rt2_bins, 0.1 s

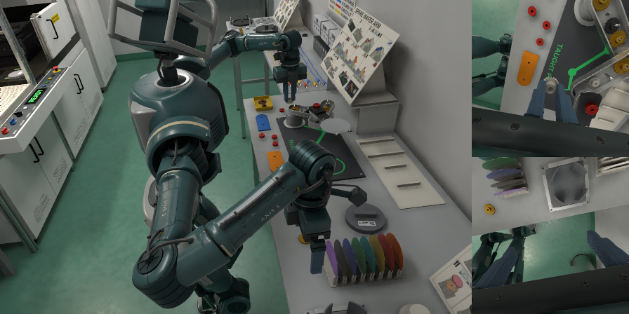R 284 -445 263, 1 0 -100, -1 -100 0, 110. L 412 246 227, -1 -2 -100, 100 9 -1, 16. Base. Camera 137 -890 837, 4 80 -60, 99 -11 -9

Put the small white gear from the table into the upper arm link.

0 128 128 128 128 128 128 0 137 143 119 128 128 151 238 128 128 128
